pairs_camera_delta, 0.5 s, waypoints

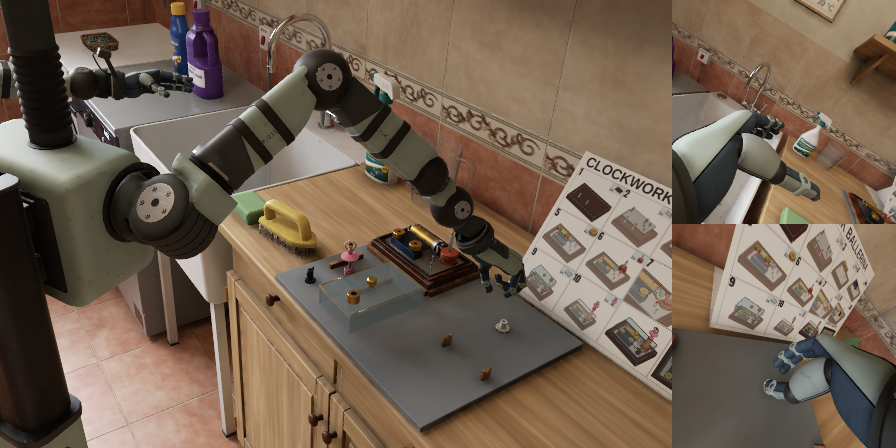R 290 115 1159, 2 80 60, 98 10 -17, 18, tips 13 24 104, 20 54 105, 6 55 105, -9 34 55. L -356 -307 1462, 93 32 -19, -33 47 -82, 81, tips 13 10 103, 18 -89 104, 3 -89 105, -11 -90 102. Base. Camera 761, 3 -86 -51

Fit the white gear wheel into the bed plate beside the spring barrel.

R: position x=+9 y=+33 z=-12 rotation rx=-6.7 ry=+7.3 rz=+6.1 grip=+2 thumb thumb_x=+0 thumb_y=+0 thumb_z=+0 index index_x=+0 index_y=+2 index_z=+0 middle middle_x=+0 middle_y=+2 middle_z=+0 ring ring_x=+0 ring_y=+0 ring_z=-1 | L: position x=+0 y=+0 z=+0 rotation rx=+0.3 ry=+0.0 rz=+0.0 | base forward=+0 left=+0 turn_left=-0.1
